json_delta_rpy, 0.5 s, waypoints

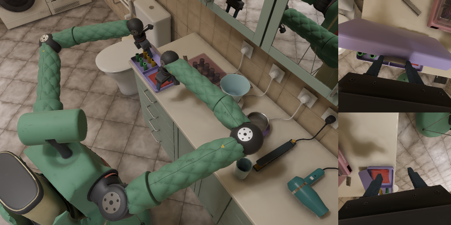R 652 39 993, 1 25 -97, -100 3 0, 70. L 781 278 992, 25 -7 -97, -29 -96 0, 60. Base. Camera 13 -596 1990, 42 40 -81, 65 -76 -3

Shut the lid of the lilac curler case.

{"right": {"position": {"x": 0.7, "y": 0.3, "z": -0.5}, "rotation": {"roll": 0.0, "pitch": -0.1, "yaw": -0.5}}, "left": {"position": {"x": -50.3, "y": 14.4, "z": -59.9}, "rotation": {"roll": -1.5, "pitch": -4.8, "yaw": 0.1}, "grip": 0.45}}
